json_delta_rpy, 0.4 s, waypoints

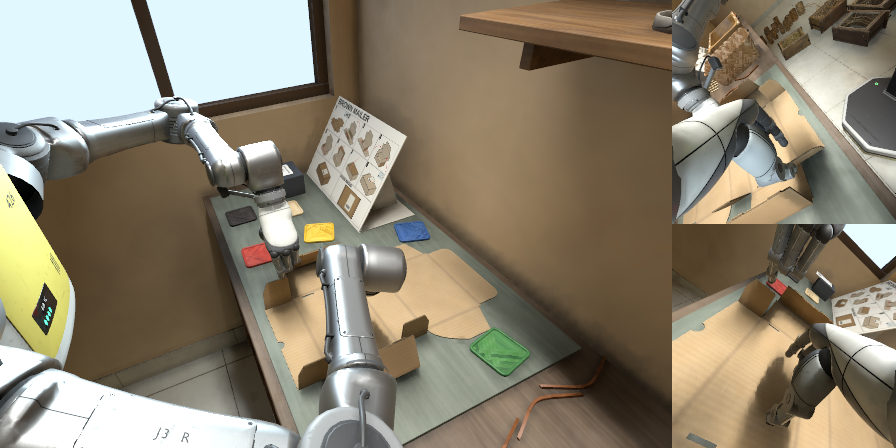R 593 -26 47, 0 0 -100, 0 100 0, 61, tips 10 -1 134, 16 104 135, 7 47 80, -11 43 71. L 487 101 125, 0 21 -98, 0 98 21, 16, tips 15 -27 134, 17 -72 135, 6 -47 80, -11 -43 72. Base. Camera 362 -557 690, 31 76 -58, 91 -42 -6

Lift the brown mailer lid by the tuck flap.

{"right": {"position": {"x": 0.2, "y": -0.2, "z": 0.0}, "grip": 0.59, "thumb": {"thumb_x": 0.0, "thumb_y": -0.8, "thumb_z": -0.4}, "index": {"index_x": -0.4, "index_y": 0.4, "index_z": 0.1}, "middle": {"middle_x": 0.0, "middle_y": 0.7, "middle_z": -0.2}, "ring": {"ring_x": 0.0, "ring_y": 0.0, "ring_z": 0.3}}, "left": {"position": {"x": 0.4, "y": -0.6, "z": -10.9}, "thumb": {"thumb_x": 0.0, "thumb_y": 0.0, "thumb_z": 1.0}, "index": {"index_x": -0.8, "index_y": -0.9, "index_z": 0.5}, "middle": {"middle_x": -0.4, "middle_y": 0.0, "middle_z": 0.2}, "ring": {"ring_x": 0.0, "ring_y": 0.3, "ring_z": -0.3}}, "base": {"forward": 0.1, "left": 0.0, "turn_left": 0.0}}
